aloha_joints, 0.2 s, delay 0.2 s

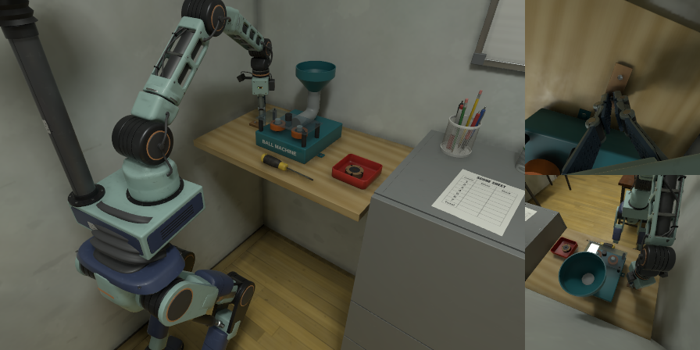R joints 2 44 6 78 -5 58 70, 621 16 835, 0 -1 -100, 91 42 0, 8. Torso joints 261. Base. Camera -446 -622 1425, 70 43 -57, 50 -86 -2
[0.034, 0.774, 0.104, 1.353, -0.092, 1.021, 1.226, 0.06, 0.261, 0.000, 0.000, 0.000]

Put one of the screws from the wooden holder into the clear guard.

[0.035, 0.742, 0.103, 1.338, -0.087, 1.066, 1.221, 0.05, 0.261, 0.000, 0.000, 0.000]
